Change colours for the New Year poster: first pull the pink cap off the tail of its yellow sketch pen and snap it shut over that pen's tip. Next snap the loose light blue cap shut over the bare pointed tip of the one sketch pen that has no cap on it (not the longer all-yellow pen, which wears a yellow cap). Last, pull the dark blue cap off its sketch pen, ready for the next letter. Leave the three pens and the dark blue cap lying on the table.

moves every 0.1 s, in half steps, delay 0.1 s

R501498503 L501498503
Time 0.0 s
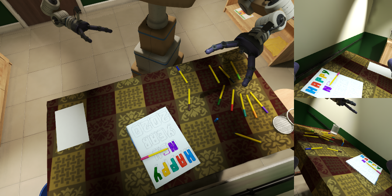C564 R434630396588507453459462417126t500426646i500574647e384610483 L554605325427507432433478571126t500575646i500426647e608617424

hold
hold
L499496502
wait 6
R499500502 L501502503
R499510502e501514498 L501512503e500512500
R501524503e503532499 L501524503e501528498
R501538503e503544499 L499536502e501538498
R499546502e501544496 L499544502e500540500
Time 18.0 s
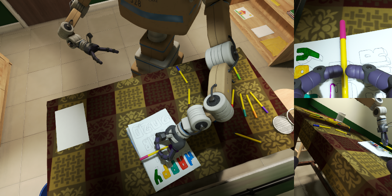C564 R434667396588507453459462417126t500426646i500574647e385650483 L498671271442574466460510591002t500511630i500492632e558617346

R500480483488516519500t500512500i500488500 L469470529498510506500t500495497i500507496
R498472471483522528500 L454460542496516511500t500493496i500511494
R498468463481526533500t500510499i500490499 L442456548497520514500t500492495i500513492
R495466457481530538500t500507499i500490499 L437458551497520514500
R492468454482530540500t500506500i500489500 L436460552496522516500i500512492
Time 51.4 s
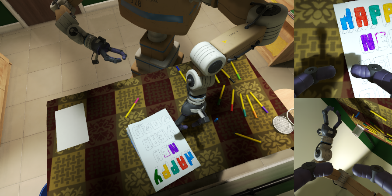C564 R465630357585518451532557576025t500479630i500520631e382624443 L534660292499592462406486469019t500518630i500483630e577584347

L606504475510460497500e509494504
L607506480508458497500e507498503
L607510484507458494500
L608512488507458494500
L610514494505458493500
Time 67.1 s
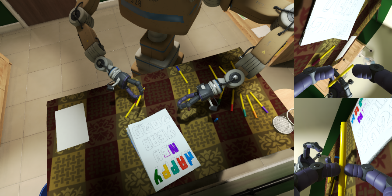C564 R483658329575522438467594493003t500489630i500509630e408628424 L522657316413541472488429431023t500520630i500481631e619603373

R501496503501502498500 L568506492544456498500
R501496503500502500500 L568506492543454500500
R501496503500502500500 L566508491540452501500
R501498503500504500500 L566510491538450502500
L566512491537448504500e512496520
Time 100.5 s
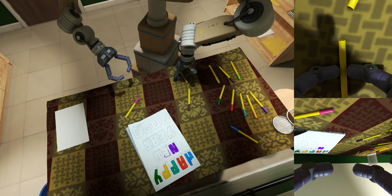C564 R466647350567559455563486576025t500479630i500521631e405594434 L536684368504600491408500461007t500512630i500489631e571582352

Lt500500499i500501499
L499498502t500499498i500504497
Lt500497498i500506497
hold
hold
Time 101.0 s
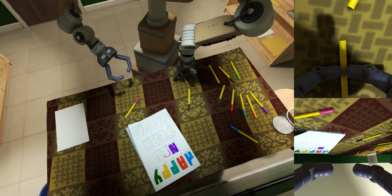C564 R466647350567559455563486576025t500479630i500521631e405594434 L536684368504600491408500461003t500511630i500491630e571582352

hold
L499490502
L499480502
L499470502
L501464503
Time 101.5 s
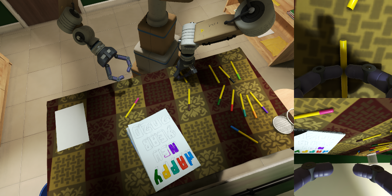C564 R466647350567559455563486576025t500479630i500521631e405594434 L536683368504600491408500461002t500511630i500492631e571581351

L501462503
L499464502
L499476502
hold
hold
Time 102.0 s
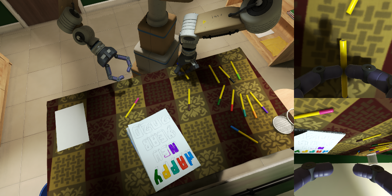C564 R466647350567559455563486576025t500479630i500521631e405594434 L536675368503599491408499461002t500511630i500492631e571576350

hold
R503488510506506500500 L484470492499500508500t500494496i500510494
R508476514511510498500 L467440481498502516500t500492495i500513492
R514466518516516498500 L452418470494504526500t500491495i500514491e533444493
R517464522520520497500 L440408461494506532500
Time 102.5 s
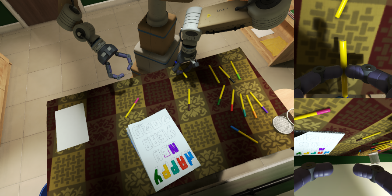C564 R467644351565562455567481572025t500479630i500521631e404594435 L531666365495599489408491462002t500511630i500492631e574572349

R520466521523522496500 L434414459493506534500t500490494i500515490
R523468518523524496500 L431420456492504536500i500516489
R525472514522524498500 L435436457492504536500
R527476513520522497500 L434448459492506536500t500489493i500517488
R530478512520524497500 L432460459492506538500
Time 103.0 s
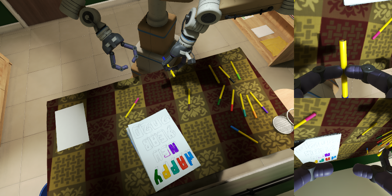C564 R473636356556570455580467550025t500479630i500521631e405594434 L513646353464592484414460468002t500510630i500492631e586562351

R532482511520524497500 L432474459494504538500t500488492i500519487
R536488508520524497500 L435486457492504538500
R536492506520526497500 L435496457492504538500i500520485
R531494503516522498500 L447506466493504529500t500487491i500521484e500530504
R523496502511516500500 L460508476493502523500e493524502
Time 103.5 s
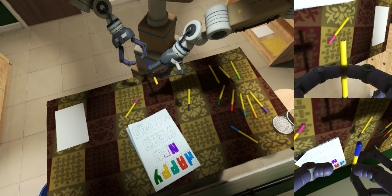C564 R482634357548576457588458523025t500479630i500521631e414592428 L494641341436574481430433475001t500510630i500492631e592568354

R511498504 L477506489
L494504500498500506500t500486490i500522483
hold
hold
hold
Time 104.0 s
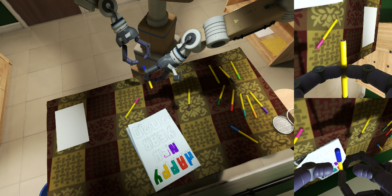C564 R484634357546578457589457517025t500479630i500521631e417591426 L490642338430568479436427477001t500510630i500492631e591571354

R499496502
R501508496497496497500
R506532490490488494500
R508540486487486495500
R510530487
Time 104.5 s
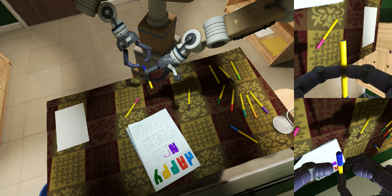C564 R485638355550575457587456524025t500479630i500521631e417593428 L490643338430568479436427477001t500510630i500492631e591571354

R509516493
hold
R501498503
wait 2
Rt500505500i500495500
hold
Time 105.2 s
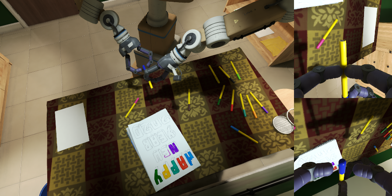C564 R487642353551574456586456526025t500479630i500521631e419595428 L490642338430568479436427477001t500510630i500492631e591571354

Rt500504500i500495500
Rt500503500i500495499
Ri500495500
Rt500503500i500495500
Rt500503500i500495500
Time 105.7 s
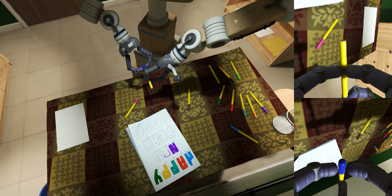C564 R487642353551574456586456526011t500485630i500513630e419595428 L490642338430568479436427477001t500510630i500492631e591571354

Rt500504500i500495500
Rt500501500i500495500
Rt500501498i500496497
Rt500506495i500489492
Rt500511493i500484488
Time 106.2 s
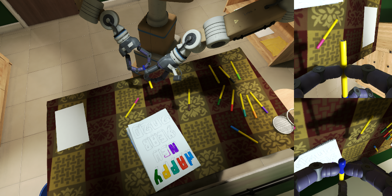C564 R487642353551574456586456526005t500487630i500509631e419595428 L490643338430568479436427477001t500510630i500492631e591571354

Rt500512493i500482487
Rt500510495i500485491
Rt500507497i500489494
hold
Ri500489493
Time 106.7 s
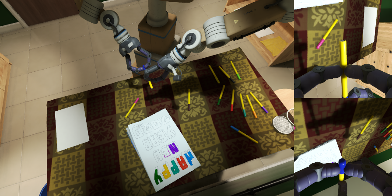C564 R487642353551574456586456526004t500488630i500509631e419595428 L490643338430568479436427477001t500510630i500492631e591571354

R498496506 L499496502
R499496508 L501496498
R498498510 L502496494
R496498511t500508494i500487491 L503496493
R496498511t500510494i500485490 L502496494
Rt500507495i500489493
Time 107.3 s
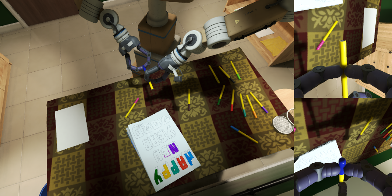C564 R487641355551574456586456526004t500488630i500509631e418595429 L491642337430568479436427477001t500510630i500492631e591571354

hold
hold
R497496514t500506496i500490494
R492496525i500491495
R490496531t500505497
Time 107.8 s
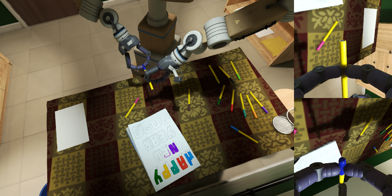C564 R486642356551574456586456526004t500488630i500509631e417596430 L491642336430568479436427477001t500510630i500492631e591571354

R491496529i500492495
R495498519 L499498502
hold
hold
R499496502t500504497
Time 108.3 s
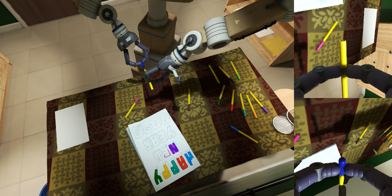C564 R485642361551574456586456526004t500488630i500509631e414598433 L491642336430568479436427477001t500510630i500492631e591571354

Ri500493496 L502496505501500498500t500488492i500521484
R494498500497498503500 L516498515501502492500t500489493i500519486
R489504496494496509500i500494496 L533502526501504481500t500490494i500517487
R482512491492494514500 L551508539503506471500t500491495i500516489
R478520489489492517500t500504498i500494497 L565516549506508464500t500492495i500515489
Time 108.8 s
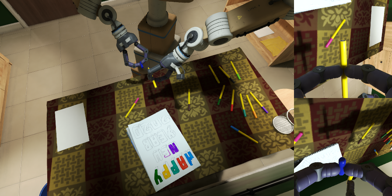C564 R483642359549575455587460529004t500488630i500509631e414598433 L496643340436575481429433478001t500510630i500492631e592569354

R476530491488492519500 L568526550505508459500i500514490
R477536489489492522500t500503498 L570536551506508457500t500493496
R475546488490492520500 L570546551508510458500i500513491
R477556489490490520500 L572556552508510458500
R477566489490490520500t500504497i500494496 L572566552508510458500e450512485
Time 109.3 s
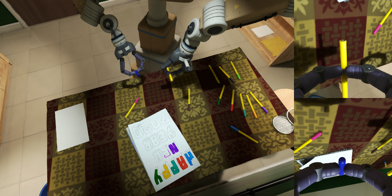C564 R476654355539578452590480540004t500488630i500508631e413597432 L516654354466593491408464481002t500510630i500492631e590565352

R477572489490492520500t500505497i500493496 L569572553510510459500
R478578489490492520500t500506497i500492495 L568578550510510459500
R480580490493492519500t500506496i500491494 L560580545508508464500
R487574495495496513500t500507496i500489494 L538574530504506478500
R497558503t500507495i500489493 L513558511
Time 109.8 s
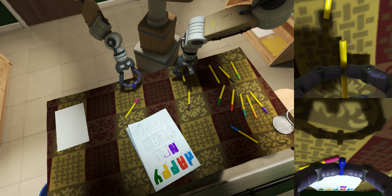C564 R470675351529581449588498548004t500488630i500508631e419600432 L534675366499600500401499488002t500510630i500492631e577573350

R500542504 L501540503501500498500
R500522504498500499500 L499522502
R500508504t500505497i500492495
Rt500503498i500495497
hold
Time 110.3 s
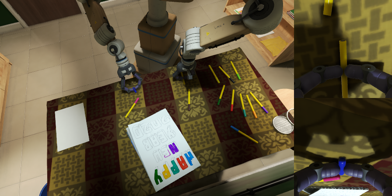C564 R470683351529580448588500548004t500488630i500509631e425603433 L535684367500600501401500488001t500510630i500492631e575580352

hold
Rt500502499i500497499 L499498502t500497498i500507496
Rt500501500i500500501 Lt500500501i500501500
Rt500498500i500502500 Lt500502500i500498500
Rt500495500i500504500 Lt500504500i500496500
Rt500490501i500510499 Lt500510499i500489500
Rt500495500 Lt500507500i500490500
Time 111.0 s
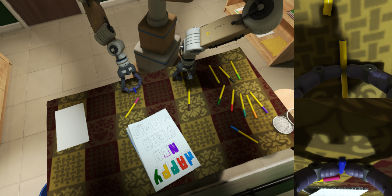C564 R470683351529580448588500548008t500486630i500510631e425603433 L535684367500600501401500488005t500513631i500491631e575580352

Ri500506500 Li500494500
Ri500502500
hold
hold
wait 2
R498476506t500491500i500509500 L499474504t500509500i500490500
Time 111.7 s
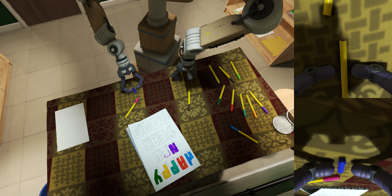C564 R470683351529580448588500548021t500481630i500519631e425603433 L535684367500600501401500488021t500520631i500482631e575580352

R496450509 L499446504
R493428512 L499424504
R492418514 L499416502e505448487
R487428523 L501428486e506448490
R483444532 L505444470
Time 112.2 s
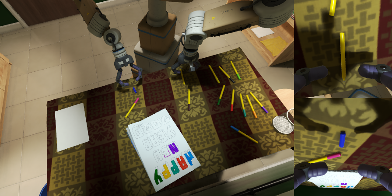C564 R469668354529580448588500548039t500472630i500527631e415600434 L535668366499600500401499488040t500529631i500472631e577571349

R482452536 L504452463
R482454536 L504454463
R483460532 L503460469
R486468525 L502468477
R494482515 L501482487
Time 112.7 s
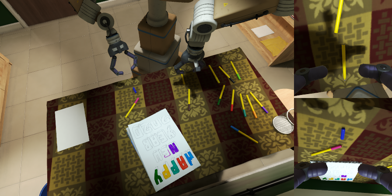C564 R464656362529580448588500548039t500472630i500527631e405598438 L536656357500600501401500488040t500529631i500472631e581561349

hold
L499496502
hold
hold
hold
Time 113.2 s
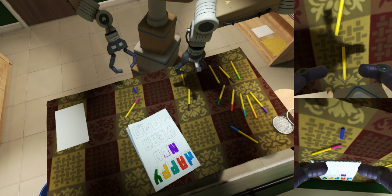C564 R464655363529580448588500548039t500472630i500527631e403598439 L536655356500600501401500488040t500529631i500472631e582560349

hold
hold
hold
hold
hold
